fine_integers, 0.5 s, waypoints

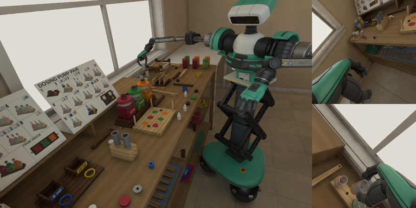R 400 -778 177, 0 -1 -100, 78 -63 0, 29, tips 15 23 124, 24 66 125, 6 66 125, -10 40 59, -21 40 54. L 464 315 206, -1 0 -100, -100 1 1, 38, tips 15 -20 125, 24 -73 125, 7 -73 126, -10 -40 66, -21 -39 60. Base. Camera 1125 722 670, -42 -77 -48, -85 52 -10
39982,-77836,17714,28267,13565,-81,2851,1512,2263,12433,2381,6589,12485,644,6639,12526,-957,3994,5905,-2117,3977,5366,46411,31532,20622,22078,-22223,-45,3822,1477,-2000,12466,2400,-7317,12512,656,-7326,12565,-967,-4000,6586,-2149,-3927,5970,0,0,0

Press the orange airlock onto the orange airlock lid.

44389,-69458,24845,27011,15879,-61,1290,1732,4885,11732,2203,5495,12193,529,5241,12027,-1055,4165,5658,-2139,4147,5147,46426,31545,20592,22069,-22213,-80,3829,1481,-1990,12495,2402,-7357,12561,652,-7289,12549,-971,-4029,6619,-2131,-3928,5973,-4,-9,1
